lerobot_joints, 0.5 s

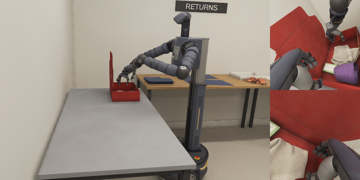R joints 61 29 -80 101 27 -92 84, 559 -112 88, -2 -8 -100, 96 -28 0, 54, tips 15 12 124, 21 81 126, 4 81 125, -13 81 121, -27 84 109. L joints 50 51 -48 105 82 -53 -17, 552 145 203, 14 -22 -97, -53 81 -26, 38, tips 15 -21 124, 21 -73 125, 4 -73 125, -13 -74 122, -27 -76 110. Torso joints 732. Base. Camera 891 1976 586, -20 -95 -25, -98 20 3
{"right_j1.pos": 60.9, "right_j2.pos": 28.6, "right_j3.pos": -79.7, "right_j4.pos": 100.7, "right_j5.pos": 26.9, "right_j6.pos": -91.8, "right_j7.pos": 83.7, "right_grip.pos": 56, "right_thumb_x.pos": 14.9, "right_thumb_y.pos": 12.4, "right_thumb_z.pos": 124.3, "right_index_x.pos": 20.9, "right_index_y.pos": 81.1, "right_index_z.pos": 125.6, "right_middle_x.pos": 3.7, "right_middle_y.pos": 81.2, "right_middle_z.pos": 125.1, "right_ring_x.pos": -12.8, "right_ring_y.pos": 81.4, "right_ring_z.pos": 121.4, "right_little_x.pos": -27.4, "right_little_y.pos": 83.5, "right_little_z.pos": 109.3, "left_j1.pos": 49.5, "left_j2.pos": 50.6, "left_j3.pos": -48.3, "left_j4.pos": 105.1, "left_j5.pos": 82.0, "left_j6.pos": -53.4, "left_j7.pos": -17.4, "left_grip.pos": 39, "left_thumb_x.pos": 15.2, "left_thumb_y.pos": -20.8, "left_thumb_z.pos": 124.1, "left_index_x.pos": 21.0, "left_index_y.pos": -73.4, "left_index_z.pos": 125.0, "left_middle_x.pos": 4.0, "left_middle_y.pos": -73.4, "left_middle_z.pos": 125.4, "left_ring_x.pos": -12.9, "left_ring_y.pos": -74.0, "left_ring_z.pos": 122.0, "left_little_x.pos": -27.5, "left_little_y.pos": -75.8, "left_little_z.pos": 109.6, "t1.pos": 731.8, "forward.pos": 0.0, "left.pos": 0.0, "turn_left.pos": 0.0}

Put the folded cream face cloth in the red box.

{"right_j1.pos": 58.7, "right_j2.pos": 27.5, "right_j3.pos": -81.1, "right_j4.pos": 97.6, "right_j5.pos": 24.8, "right_j6.pos": -89.2, "right_j7.pos": 84.8, "right_grip.pos": 56, "right_thumb_x.pos": 15.0, "right_thumb_y.pos": 12.3, "right_thumb_z.pos": 124.3, "right_index_x.pos": 20.9, "right_index_y.pos": 81.5, "right_index_z.pos": 124.8, "right_middle_x.pos": 3.7, "right_middle_y.pos": 81.3, "right_middle_z.pos": 125.1, "right_ring_x.pos": -12.8, "right_ring_y.pos": 81.6, "right_ring_z.pos": 121.4, "right_little_x.pos": -27.4, "right_little_y.pos": 83.7, "right_little_z.pos": 109.3, "left_j1.pos": 49.6, "left_j2.pos": 50.6, "left_j3.pos": -48.2, "left_j4.pos": 105.1, "left_j5.pos": 82.1, "left_j6.pos": -53.4, "left_j7.pos": -17.4, "left_grip.pos": 39, "left_thumb_x.pos": 15.1, "left_thumb_y.pos": -20.6, "left_thumb_z.pos": 124.2, "left_index_x.pos": 21.0, "left_index_y.pos": -73.4, "left_index_z.pos": 124.9, "left_middle_x.pos": 3.9, "left_middle_y.pos": -73.4, "left_middle_z.pos": 125.4, "left_ring_x.pos": -12.9, "left_ring_y.pos": -74.0, "left_ring_z.pos": 122.0, "left_little_x.pos": -27.5, "left_little_y.pos": -76.0, "left_little_z.pos": 109.6, "t1.pos": 731.2, "forward.pos": 0.1, "left.pos": 0.0, "turn_left.pos": 0.0}
